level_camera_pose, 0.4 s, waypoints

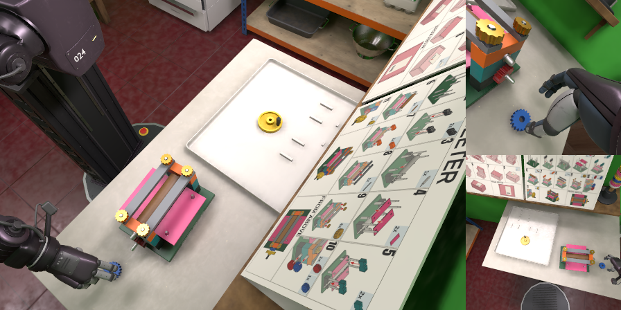R -320 717 124, 5 100 8, 91 -2 -41, 52, tips 12 7 105, 20 71 106, 5 72 105, -8 33 55, -18 33 50. Base. Camera 802, -4 88 48, 100 4 0
R420679281505600508591498459052t500500500i500500500m500500500r500500500l500500500 B500500500

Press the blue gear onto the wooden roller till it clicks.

R420684281503600499592497460052t500501500
